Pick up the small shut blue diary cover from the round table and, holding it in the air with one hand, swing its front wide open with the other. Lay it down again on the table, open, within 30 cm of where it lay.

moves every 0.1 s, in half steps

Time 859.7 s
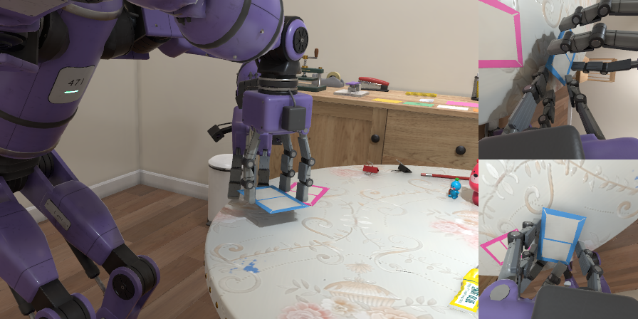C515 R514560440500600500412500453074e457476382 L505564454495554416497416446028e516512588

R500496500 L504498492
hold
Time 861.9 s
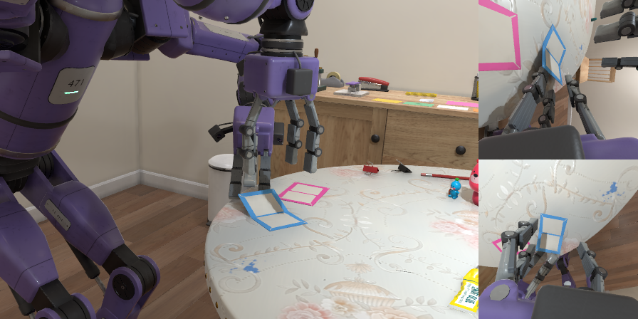C515 R514546431500600500412500453084e450469378 L505563453495554416497416446028e516512587

R490482479512496495460 L504482492
R483472465518492490460 L506476485
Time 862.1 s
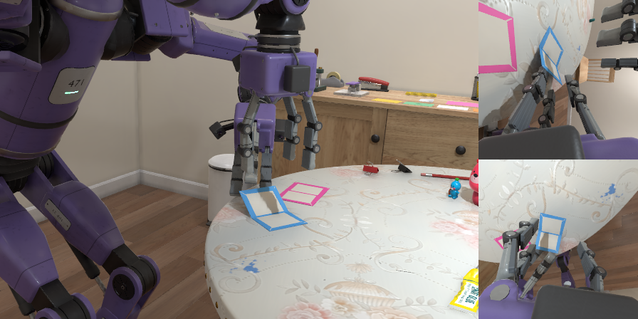C515 R513543428503600506413505451077e446469375 L506561452495554416497416446028e517512587

R480464457524490488460 L510476478
R475456448528488487460 L514480473
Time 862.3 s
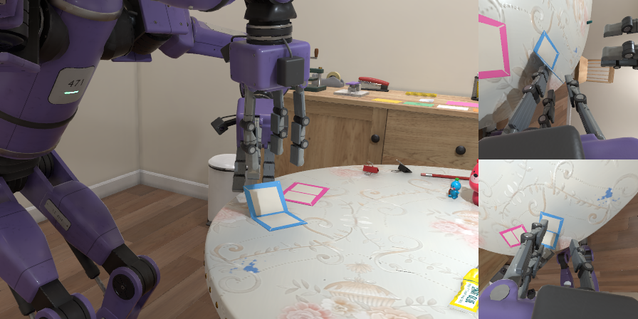C515 R511540424506599513415512449050e437470370 L507559450495554416497416446028e518511585

R474454444531486487468 L515486469
R475456448529486488500e412504470 L515492469
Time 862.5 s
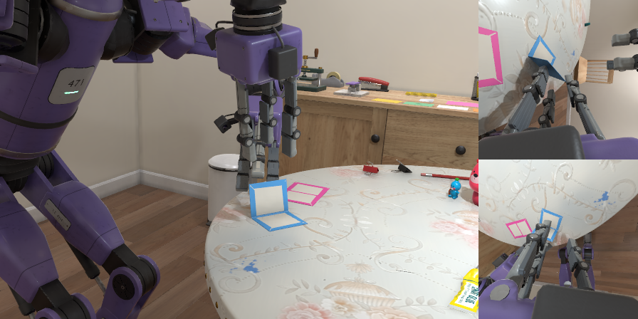C515 R508534416511595528419525446032e426471366 L509557446495554416497416446028e520512582

R478462453525488489500 L517498470
R483470465521490490500 L512504477
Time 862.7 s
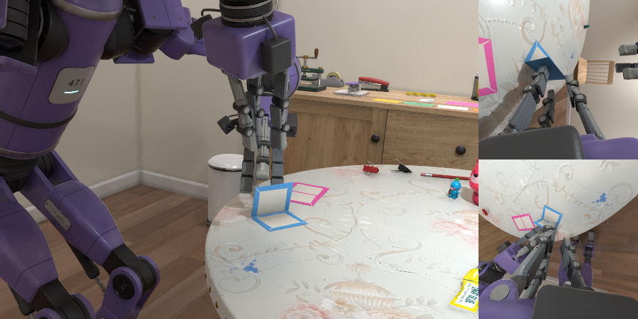C515 R505529412513592536423533446018e418471363 L510557443495554416497416446028e522514579

R488478473515494493500 L510504484
R494488487507498496500 L506502492
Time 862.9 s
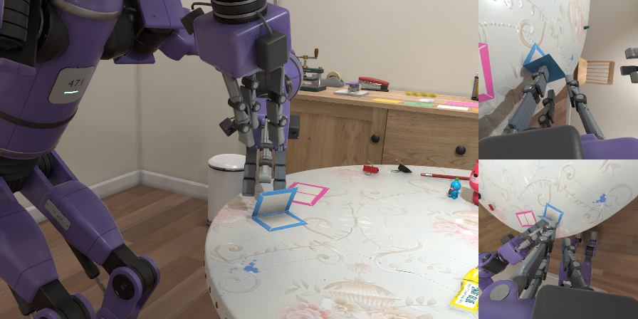C515 R504527409515590541425537446018e414472362 L511557441495554416497416446028e522515577

hold
L500500500
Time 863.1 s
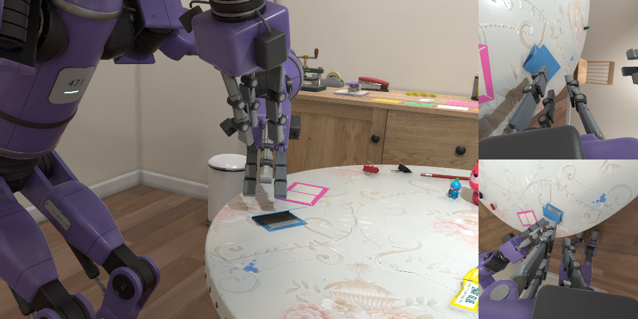C515 R504527409515590542425538446018e413472362 L511557441495554416497416446028e522516577

hold
hold
hold
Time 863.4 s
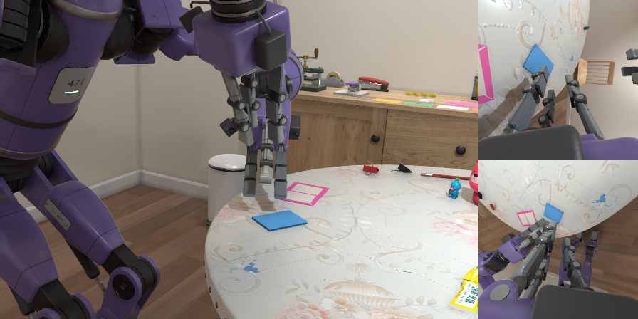C515 R504527409515590541425537446018e413472362 L511557441495554416497416446028e522516577

R498496494504498499500 L500492500505504496540
R494490487507496496500 L500484497509508495540
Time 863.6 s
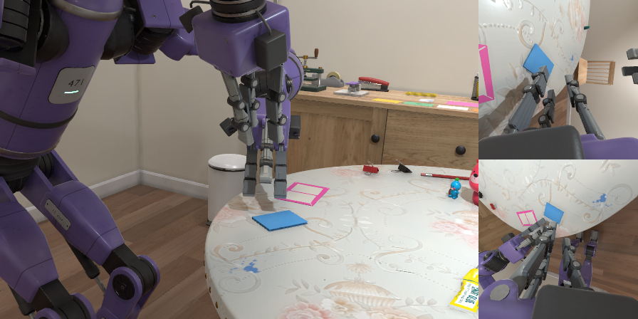C515 R504527409515589542425538446018e413472362 L511557441494555417495417445028e523515576

R489482478510494494500 L502482493514514491540
R487476472513494494500 L505486493517518489540
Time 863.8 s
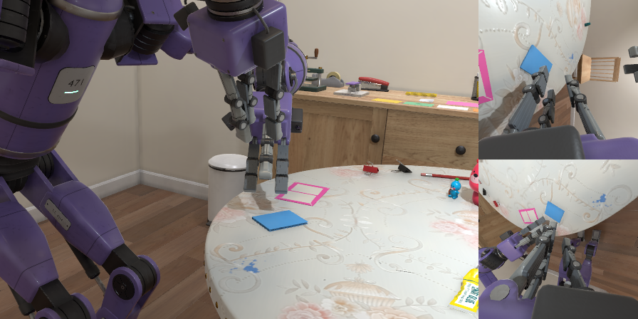C515 R503526407515588545427541446018e410473361 L511555441493558419492419442028e525511574

R484474466518492493500 L505490493518520487540
R483472465519492492500 L505494493521522488540
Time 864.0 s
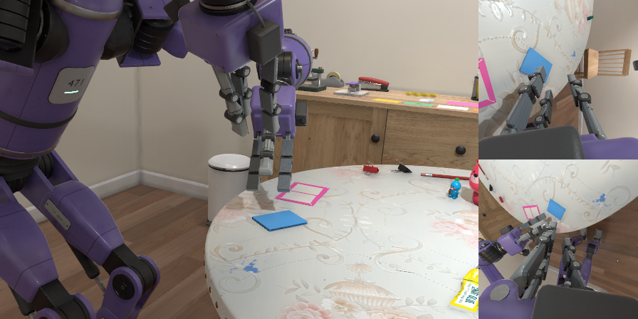C515 R501522403517584552430547447018e407474361 L512554440489565425482424437047e527508570

R482470463521490490500 L504496492522524486540
R480470464519490492500 L504498492524524485530
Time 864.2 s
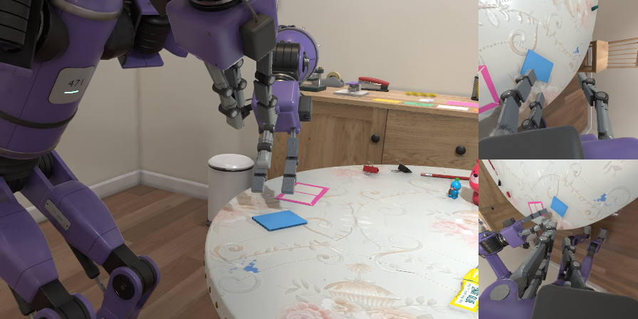C515 R499519399518579559434554448018e404474360 L512553439486572432472431433085e530507565

R483470465519492492500 L504502492524524485500e520486446
R483470465519492492500 L504504492522524486500e519484445
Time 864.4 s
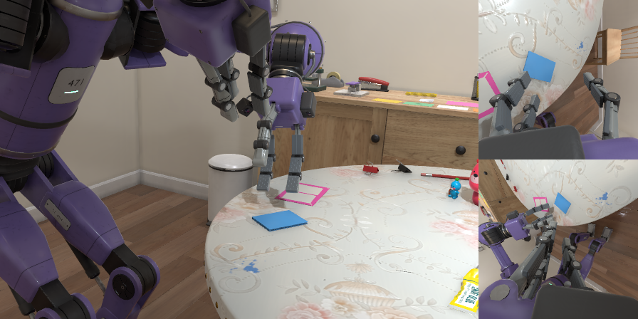C515 R497516395518574565437559450018e402475360 L513553438485578440463439430096e532505560

R483474467518492490500 L504506492522524486500
R485478470515492493500 L505508493522524486500
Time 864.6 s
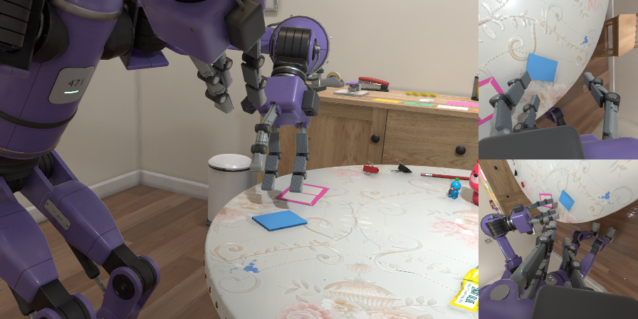C515 R495513391519568570441565452018e401476360 L513554438483584448453447429096e534504553

R489480478512494495500 L506508492521524485500
R493486485510496497500 L506510492521522485500
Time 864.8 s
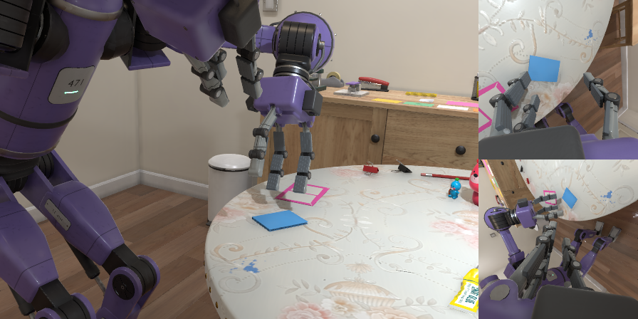C515 R494510389518565574443568454018e401476360 L514555437484589456444455430096e535503547

R496494493 L505510493521522485500
L505510493522524486500
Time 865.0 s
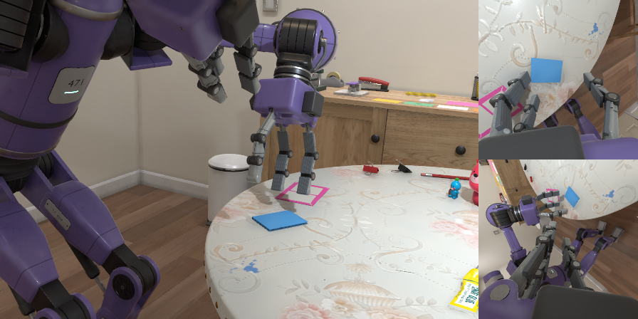C515 R494509387518563576444570455018e400477360 L515556436485593465436464432096e536502541

L506510492522524486500
R500500500 L506512492523522483500
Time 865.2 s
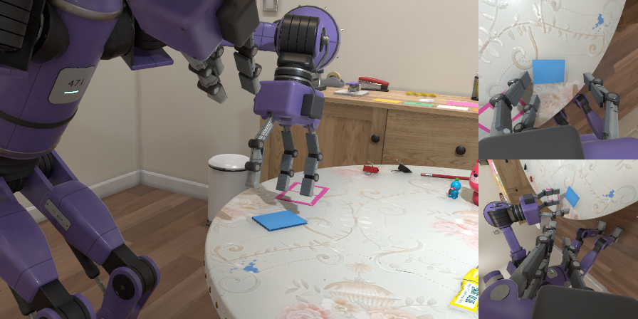C515 R494509388518563576444570455018e401477360 L515557435487596475428473436096e537501534

Re501490502 L504512492523522483500
L504510492521524485500
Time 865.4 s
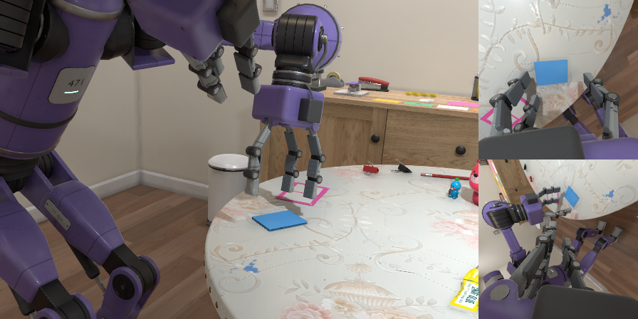C515 R494510388518563576444570455018e401476360 L516559434491598484421483440096e537500527

L505510493520522486500
L505510493518518487500
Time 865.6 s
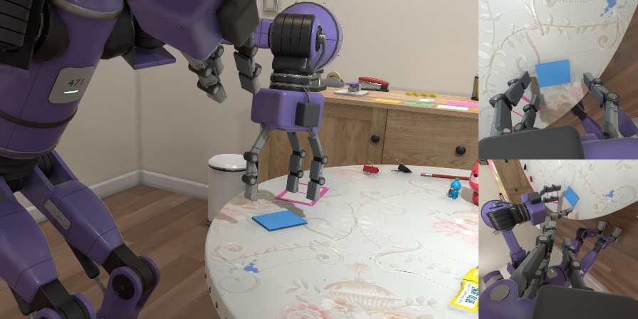C515 R494509388518563576444570455018e401475360 L516560434495600492416491447096e536499521

L503508495514514491500
L503504497510510494500
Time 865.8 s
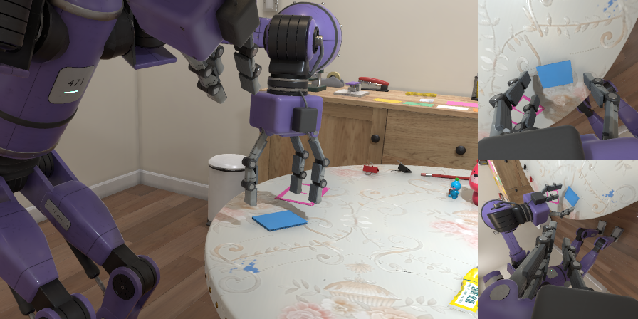C515 R494510387518563576444570455018e401475360 L517561433498600498413497451096e536499517

L502502499505506496500
hold
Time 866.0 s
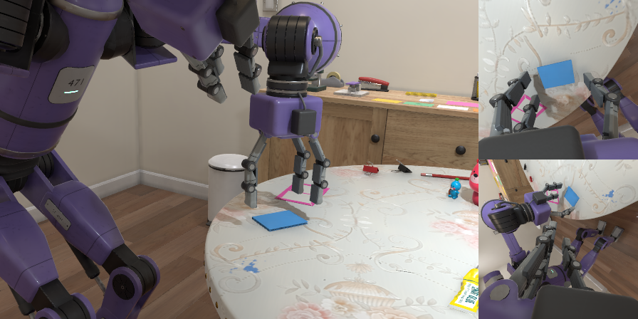C515 R494509388518563576444570455018e401475360 L517561433500600500412500453096e535498515

hold
hold
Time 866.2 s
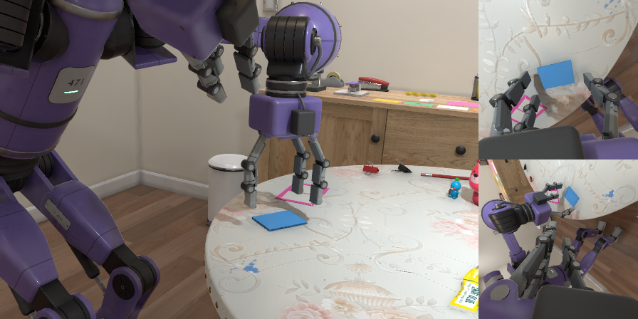C515 R494509388518563576444570455018e401475360 L517561433500600500411500454096e535499515

L503514500
L503526500
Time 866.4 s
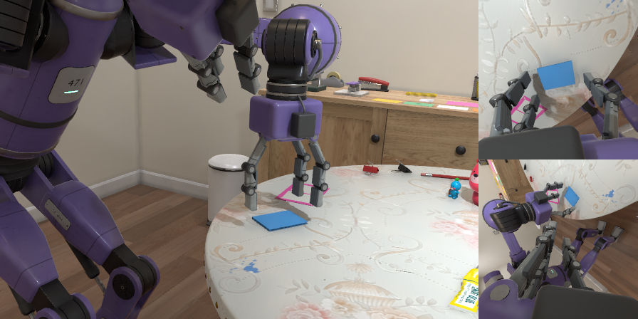C515 R494509388518563576444570455018e401475360 L517563433500600500411500454096e535499515

L503532500500498500500
L503530500e499508498
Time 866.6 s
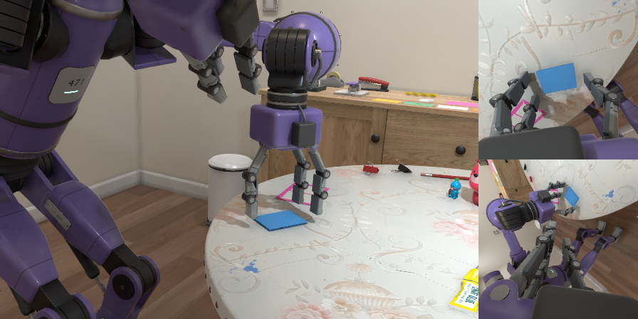C515 R494509388518563576444570455018e401475360 L517566433500600500412500453096e535501515

L501524502
L500514500
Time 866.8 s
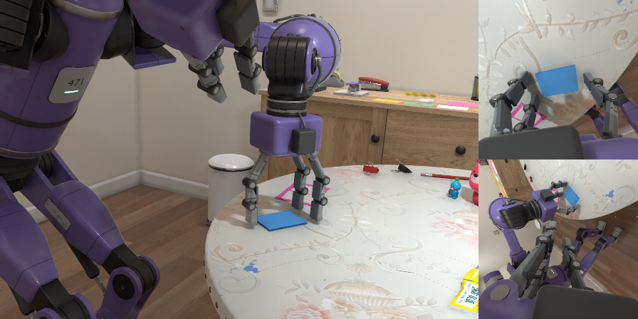C515 R494509388518563576444570455018e401475360 L518568433500600500412500453096e535501515

hold
hold
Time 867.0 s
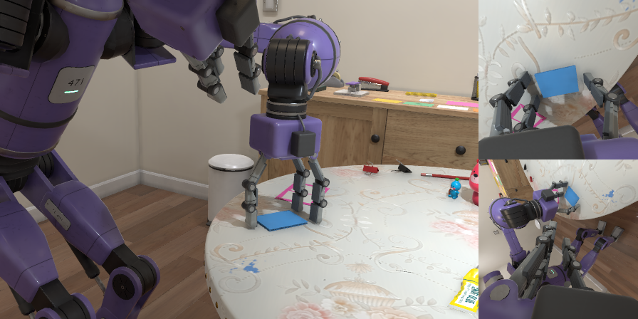C515 R494509388518563576444570455018e401475360 L517569433500600500412500453096e535502515

hold
L502500499500500500473
hold
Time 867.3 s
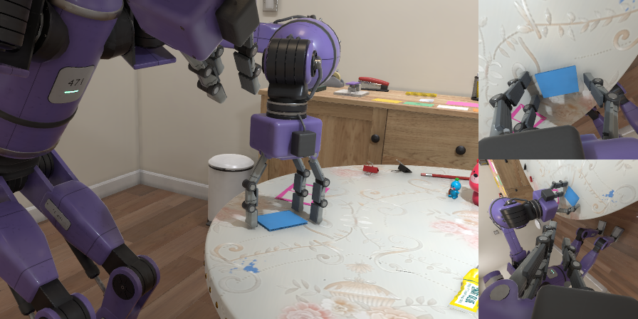C515 R494509388518563576444570455018e401475360 L518569433500600500412500453096e535502515

L500500500
hold
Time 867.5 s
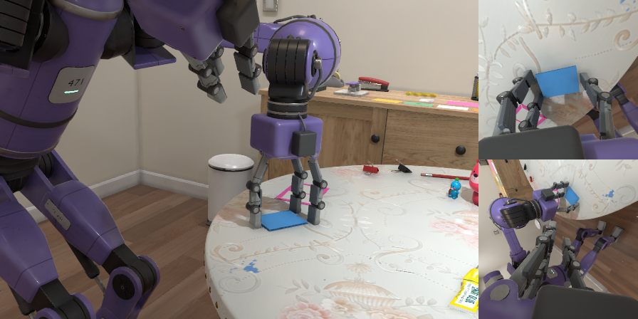C515 R494509388518563576444570455018e401475360 L518568433500600500412500453077e535502515

hold
hold
L500496500
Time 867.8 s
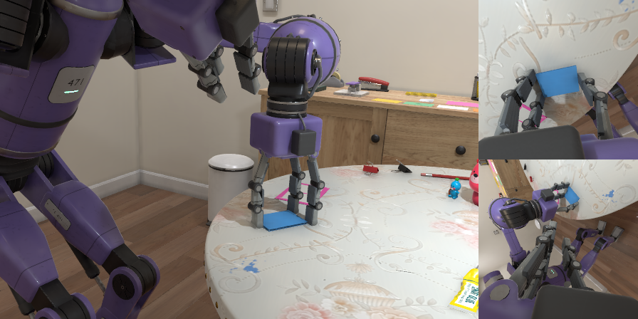C515 R494509388518563576444570455018e401475360 L518568433500600500412500453075e535502515

L500484500500500500492
R501500504 L500470500497502500500
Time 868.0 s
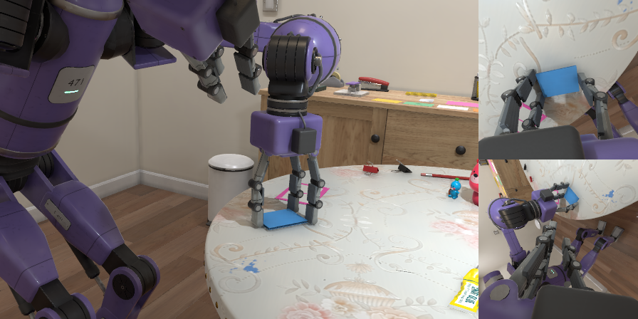C515 R494510388518563576444570455018e401475360 L518567433500600500412500453075e535501515

R505500509 L500462503494506502500
R510500518 L503458503488510505500
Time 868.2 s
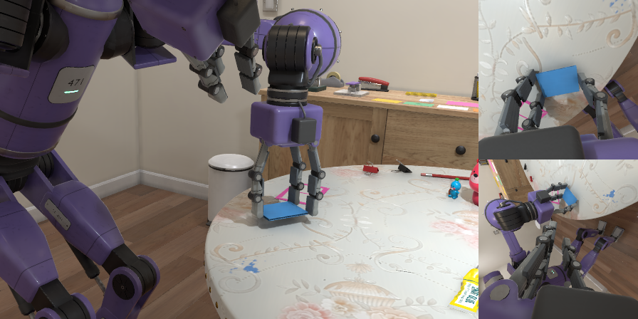C515 R494509388518563576444570455018e401475360 L518563433500600498411499455075e535499517

R515500524 L504456502482514507500
R517500530 L505452503476516509500
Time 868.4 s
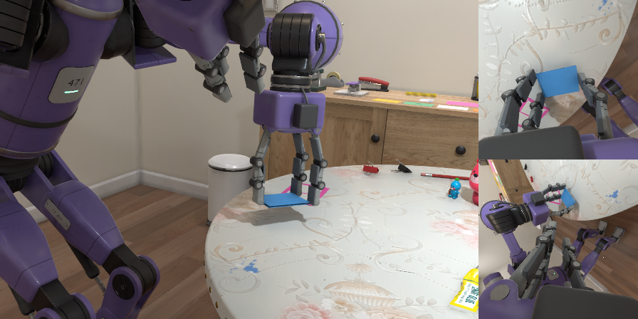C515 R496510391518563576444570455018e402476360 L518558433497600491409494460075e536498521

R521498534 L504450505472518510500
R521498537 L505450506472520510500
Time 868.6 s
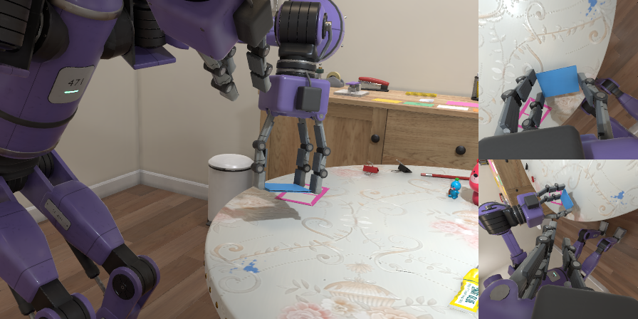C515 R498509395518563576444570455018e403476360 L518553434493598482407487467075e537497528

R522500536 L505450506472522510500e501490560
R522502536 L504452505473522512500
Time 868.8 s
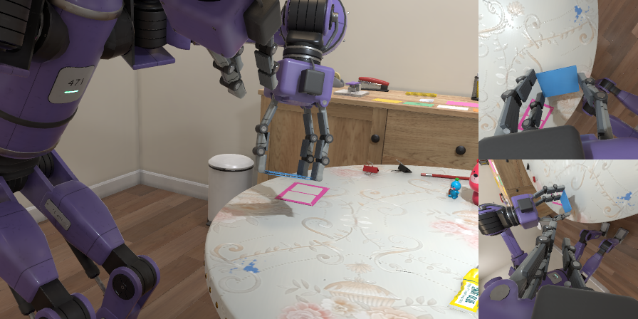C515 R500509398518563576444570455018e405476360 L519548434489596475405482474075e537496535

R522500536 L505452503472520510500
R521500537 L507454505472520510500
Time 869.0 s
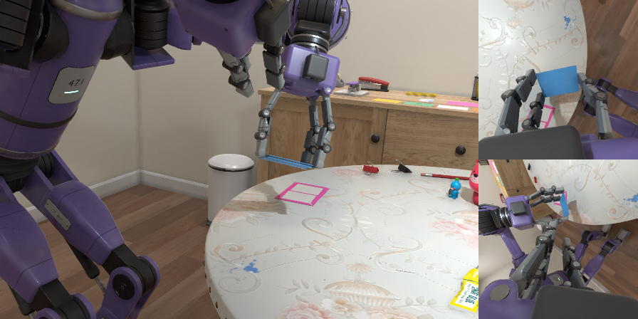C515 R503509403518563576444570455018e408476360 L520542435481591464404475487075e536496541

R521500537 L505454506472522510500
R521500534 L505456506472522510500
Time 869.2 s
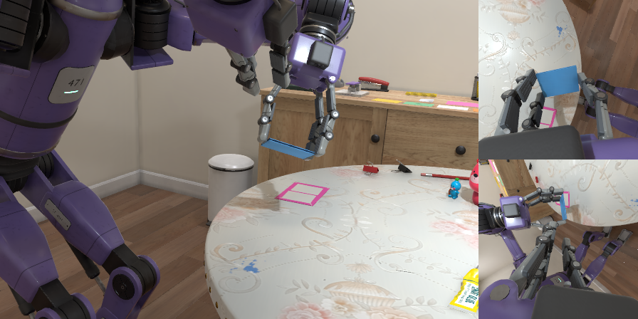C515 R505509407518563576444570455018e410477360 L520537436474586456404470498075e536497546

R521500534e522492505 L504458505472520510500
R521500537e522492505 L504460505472520510500
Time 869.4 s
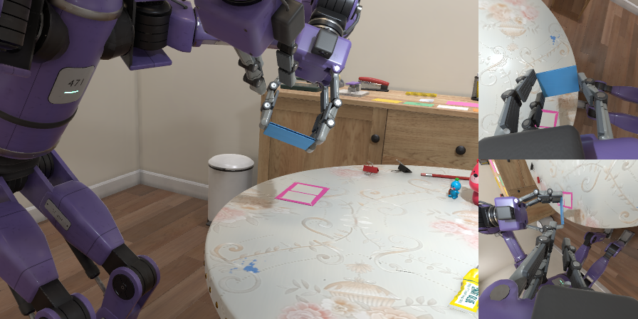C515 R507510411518563576444570455018e412476361 L521532436468580450406467508075e535499550

R522498536 L505462506472520510500
R522498536 L505462506472522510500
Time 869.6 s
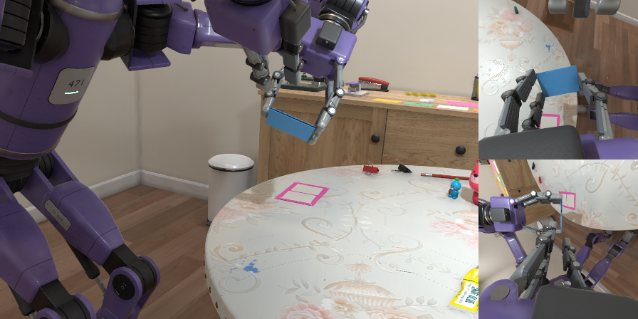C515 R510509415518563576444570455018e415476361 L521528437461573444408466519075e534501553

R521500534 L504466505473522512500e495520512
R520500536 L504468505473520512500
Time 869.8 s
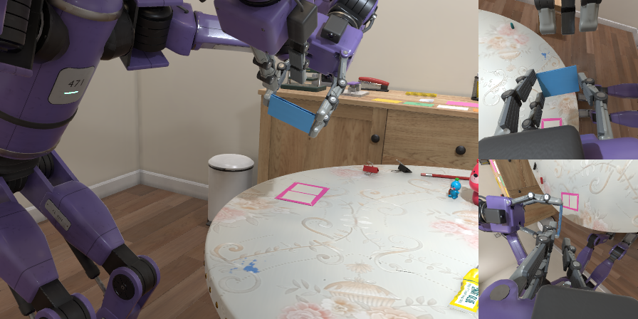C515 R512509419518563576444570455018e417476362 L522524437453566441412464531075e534503554

R519500531 L505472506475518511500
R515500527 L504478505480514507500
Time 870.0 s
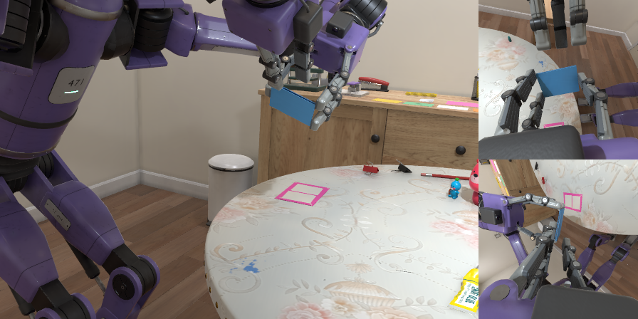C515 R514509422518563576444570455018e420476363 L522520438447558438415465540075e533506555

R513500518 L503484503484510506500
R507500512 L501490502490508503500
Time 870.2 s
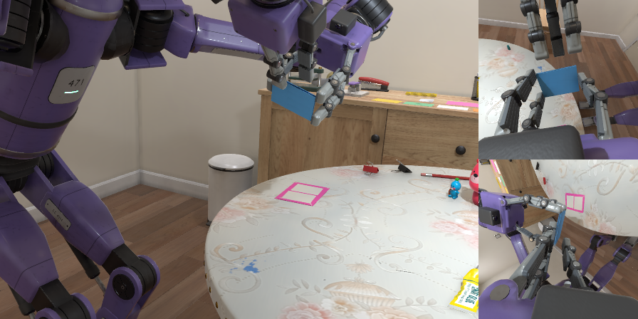C515 R515509425518563576444570455018e421476363 L523518438443553437418466546075e533508555

hold
hold
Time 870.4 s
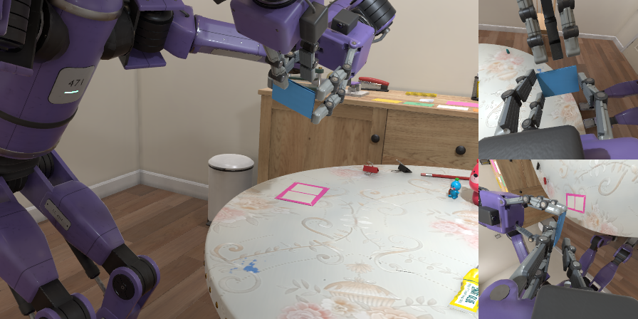C515 R516509426518563576444570455018e422476363 L523518439441551437419466548075e533509555

hold
hold
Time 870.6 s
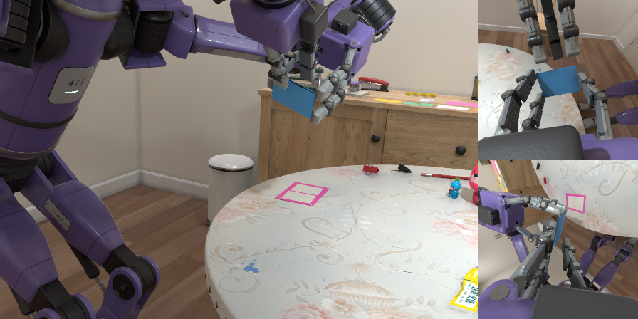C515 R516509425518563576444570455018e422476363 L523518439441551437419466548075e533509555

R501510507
R502520514
